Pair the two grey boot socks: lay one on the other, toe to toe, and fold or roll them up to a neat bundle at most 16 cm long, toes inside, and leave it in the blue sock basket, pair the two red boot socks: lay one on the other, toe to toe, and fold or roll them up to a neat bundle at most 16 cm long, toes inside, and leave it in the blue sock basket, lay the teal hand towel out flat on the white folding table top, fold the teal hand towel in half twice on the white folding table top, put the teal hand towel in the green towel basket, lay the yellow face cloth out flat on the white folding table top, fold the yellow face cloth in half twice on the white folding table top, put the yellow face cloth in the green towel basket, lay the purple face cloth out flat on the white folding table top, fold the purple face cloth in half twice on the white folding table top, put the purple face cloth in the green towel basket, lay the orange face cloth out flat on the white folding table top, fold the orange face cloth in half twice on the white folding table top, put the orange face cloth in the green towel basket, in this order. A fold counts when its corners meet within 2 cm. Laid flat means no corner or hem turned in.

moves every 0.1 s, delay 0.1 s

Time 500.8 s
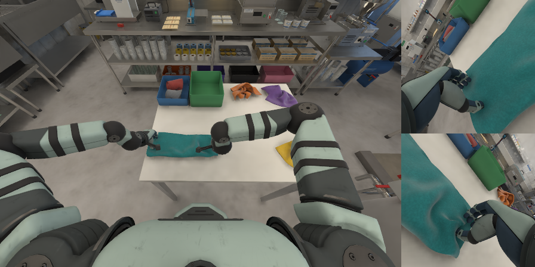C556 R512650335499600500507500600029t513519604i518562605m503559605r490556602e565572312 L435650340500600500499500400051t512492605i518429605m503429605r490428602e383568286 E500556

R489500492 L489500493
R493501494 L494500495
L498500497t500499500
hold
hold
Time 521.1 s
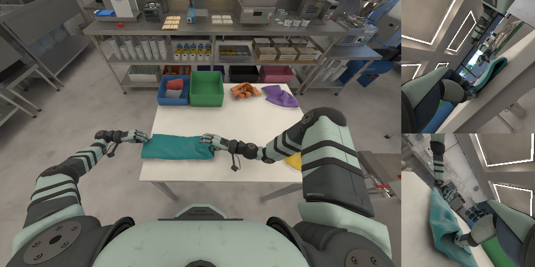C556 R502644332435571527435429527052t513507604i518571605m503572605r490572602e577573308 L425651342576565505436576495000t512469606i516457606m504457607r489462602e388605281 E500556

R496498504
R497499502
R498499501
hold
hold
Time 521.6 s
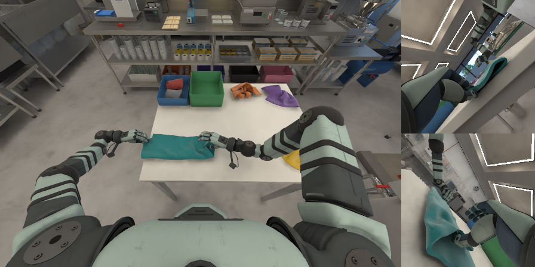C556 R500643334434571527435429527052t513507604i518571605m503572605r490572602e576572308 L425651342576565505436576495000t512469606i516457606m504457607r489462602e388605281 E500556

R501500499
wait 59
R501499500
R502499502
R503500504501501501500
R504500505
R503500506501499502500
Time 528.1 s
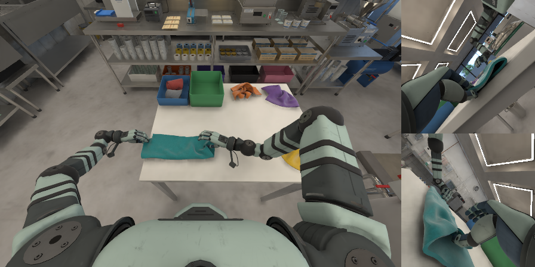C556 R501643336434570527435429527052t513507604i518571605m503572605r490572602e576573308 L425651342576565505436576495000t512469606i516457606m504457607r489462602e388605281 E500556

R501499507
R499499507501498502500
R499499506501498502500
R499500504500498502500
R500500503
